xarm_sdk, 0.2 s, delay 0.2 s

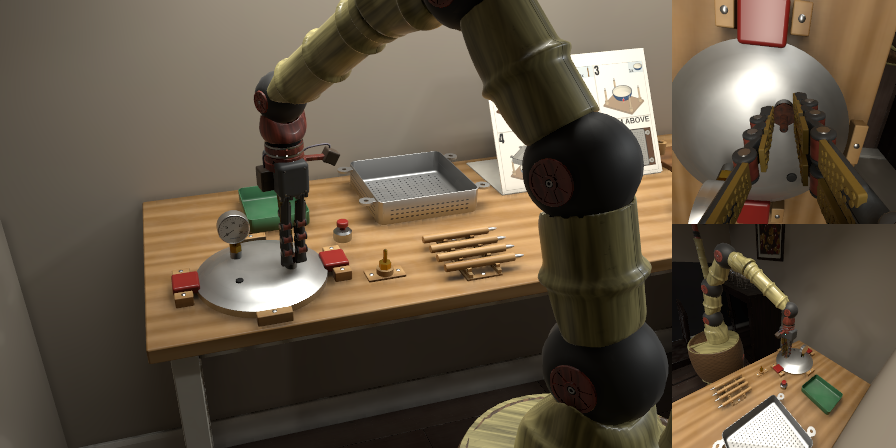R 545 -267 72, 0 0 -100, -71 70 0, 19. Base. Camera 86 630 664, 34 -81 -48, -93 -37 -2
arm.set_servo_cartesian([544.5, -267.5, 72.2, -179.9, 0.0, -134.8])
arm.set_gripper_position(120)
base.move(0.0, 0.0, 0.0)

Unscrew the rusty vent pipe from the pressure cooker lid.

arm.set_servo_cartesian([544.7, -267.0, 71.3, -179.9, -0.2, -85.1])
arm.set_gripper_position(68)
base.move(0.2, 0.1, 0.0)
